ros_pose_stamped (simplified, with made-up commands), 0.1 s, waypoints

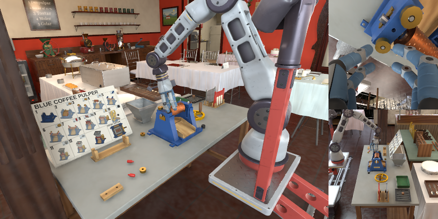R 737 42 188, -21 -16 -96, 64 -77 -1, 32, tips 18 -24 147, 18 24 146, -18 23 146, -18 -23 146. Base. Camera 107 699 550, 67 -64 -38, -70 -71 -3
pose: {position: {x: 0.7374, y: 0.0416, z: 0.1880}, orientation: {x: 0.932, y: 0.338, z: -0.126, w: 0.042}}
gripper: {position: 0.0321}
thumb: {thumb_x: 0.0182, thumb_y: -0.0243, thumb_z: 0.1469}
index: {index_x: 0.0184, index_y: 0.0238, index_z: 0.1464}
middle: {middle_x: -0.0184, middle_y: 0.0232, middle_z: 0.1461}
ring: {ring_x: -0.0184, ring_y: -0.0232, ring_z: 0.1462}
base: {forward: 0.0000, left: 0.0000, turn_left: 0.000}

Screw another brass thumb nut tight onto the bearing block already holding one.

pose: {position: {x: 0.7439, y: 0.0366, z: 0.1879}, orientation: {x: 0.803, y: 0.582, z: -0.104, w: 0.072}}
gripper: {position: 0.0329}
thumb: {thumb_x: 0.0186, thumb_y: -0.0241, thumb_z: 0.1469}
index: {index_x: 0.0184, index_y: 0.0237, index_z: 0.1465}
middle: {middle_x: -0.0184, middle_y: 0.0233, middle_z: 0.1461}
ring: {ring_x: -0.0184, ring_y: -0.0231, ring_z: 0.1460}
base: {forward: 0.0000, left: 0.0005, turn_left: 0.000}
